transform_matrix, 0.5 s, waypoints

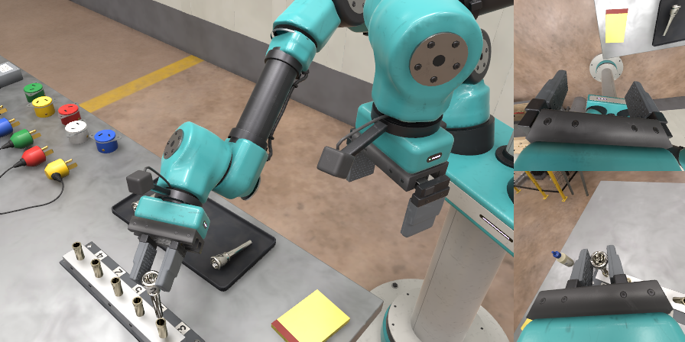R 875 102 160, 62 66 -43, 73 -69 0, 26. L 612 230 305, 0 0 -100, 0 -100 0, 94. Camera 940 533 681, -36 -69 -63, -89 46 0
right matrix: 0.296 0.728 0.618 0.875 0.312 -0.685 0.658 0.102 0.903 -0.002 -0.430 0.160; gripper: 0.026
left matrix: 1.000 0.000 0.000 0.612 0.000 -1.000 -0.001 0.230 0.000 0.001 -1.000 0.305; gripper: 0.094

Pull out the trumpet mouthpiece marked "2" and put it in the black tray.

right matrix: 0.478 0.589 0.652 0.848 0.403 -0.806 0.433 0.062 0.781 0.056 -0.622 0.158; gripper: 0.015
left matrix: 1.000 0.000 0.000 0.612 0.000 -1.000 -0.001 0.229 0.000 0.001 -1.000 0.305
